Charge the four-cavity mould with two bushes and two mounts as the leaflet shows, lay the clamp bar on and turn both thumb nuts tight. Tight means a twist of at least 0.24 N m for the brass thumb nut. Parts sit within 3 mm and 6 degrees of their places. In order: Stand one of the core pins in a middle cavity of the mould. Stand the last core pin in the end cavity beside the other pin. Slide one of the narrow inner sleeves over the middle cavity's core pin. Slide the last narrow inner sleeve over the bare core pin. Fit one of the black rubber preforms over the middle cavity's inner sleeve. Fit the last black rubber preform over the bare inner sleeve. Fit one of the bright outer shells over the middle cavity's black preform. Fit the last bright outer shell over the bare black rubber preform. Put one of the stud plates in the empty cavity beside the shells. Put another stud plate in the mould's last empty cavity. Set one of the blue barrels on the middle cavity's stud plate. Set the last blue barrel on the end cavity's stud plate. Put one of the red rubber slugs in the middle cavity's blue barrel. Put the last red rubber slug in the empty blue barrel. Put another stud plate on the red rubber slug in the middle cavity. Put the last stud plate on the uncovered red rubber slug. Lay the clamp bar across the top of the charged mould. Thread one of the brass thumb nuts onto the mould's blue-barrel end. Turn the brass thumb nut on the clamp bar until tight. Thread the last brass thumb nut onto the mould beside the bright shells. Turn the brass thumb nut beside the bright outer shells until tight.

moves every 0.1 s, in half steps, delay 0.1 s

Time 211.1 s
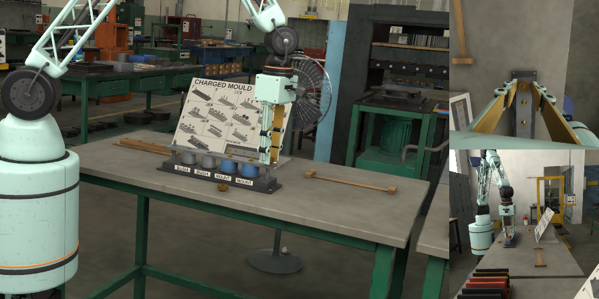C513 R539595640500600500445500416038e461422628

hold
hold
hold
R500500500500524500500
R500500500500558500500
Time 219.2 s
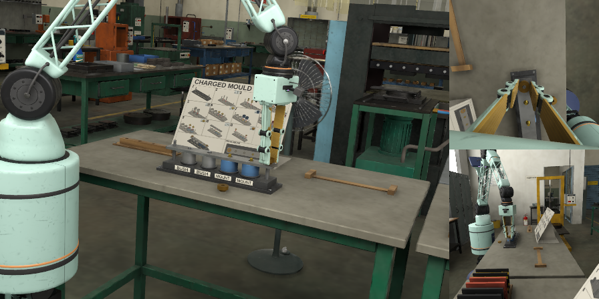C513 R539595640500600500436500423032e461422628

R500500500500562500500
R500500500500580500500
R500500500500584500500
R500500500500584500500
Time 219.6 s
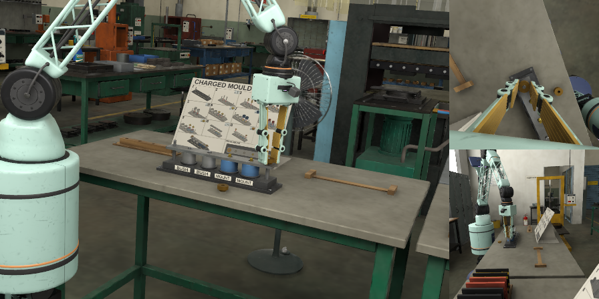C513 R539595640500600500412500453032e461422628

R500500500500582500500
R500500500500582500500
R500500500500582500500
R500500500500582500500
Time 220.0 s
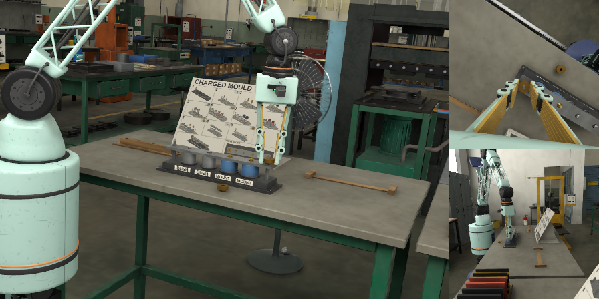C513 R539595640500600500401500513032e461422628

R500500500500584500500
R500500500500584500500
R500500500500582500500
R500500500500582500500
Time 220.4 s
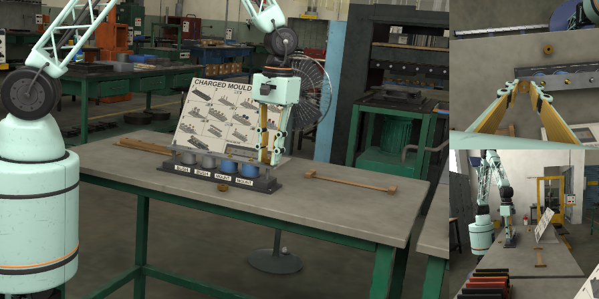C513 R539595640500600500427500568032e461422628

R500500500500582500500
R500500500500582500500
R500500500500582500500
R500500500500582500500
